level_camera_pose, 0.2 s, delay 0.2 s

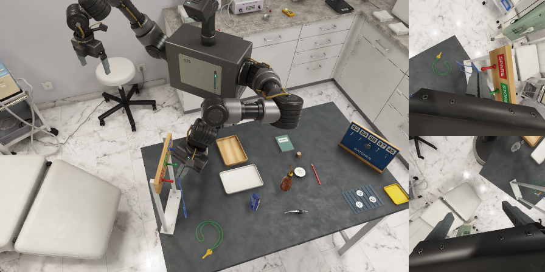R -437 757 957, 0 100 0, 89 0 -45, 110. L -92 920 553, -42 87 -25, -84 -26 48, 2. Base. Camera 2227, -1 78 62, 100 1 0
R391689489500600500589500455110 L477730388458587475416474548002 B500500500

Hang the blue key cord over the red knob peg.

R390689489 L469730389458587475416474548000
